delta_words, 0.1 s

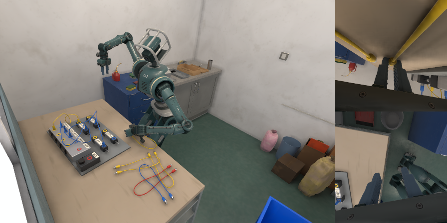R -487 553 1458, -2 100 -2, 42 2 91, 40. L -214 802 1001, -52 58 62, -77 0 -64, 12. Base. Camera 817, 4 52 85, 100 -8 0

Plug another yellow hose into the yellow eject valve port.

L left 3 up 23 near 1 tipnear 3 cw 1 tipleft 1 close 12 B500500500
